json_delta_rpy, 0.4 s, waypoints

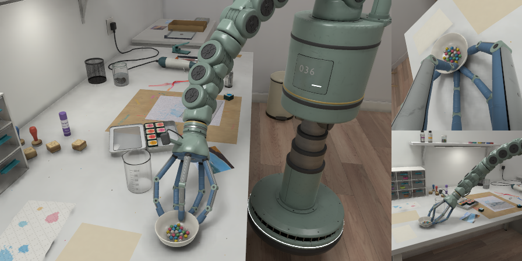R 785 14 18, 63 38 -67, -58 -35 -74, 6, tips 0 -3 190, 42 -14 191, 7 10 191, -7 10 191, -41 -13 191. Camera 1143 381 553, -64 -58 -51, -67 74 0

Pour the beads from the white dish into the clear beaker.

{"arm": {"position": {"x": -0.1, "y": -1.4, "z": 5.9}, "grip": 0.06, "thumb": {"thumb_x": 0.0, "thumb_y": 13.6, "thumb_z": -6.4}, "index": {"index_x": -9.5, "index_y": 3.0, "index_z": -1.0}, "middle": {"middle_x": 0.2, "middle_y": -0.8, "middle_z": -0.4}, "ring": {"ring_x": -0.2, "ring_y": -0.7, "ring_z": -0.4}, "little": {"little_x": 8.9, "little_y": 3.0, "little_z": -1.0}}}
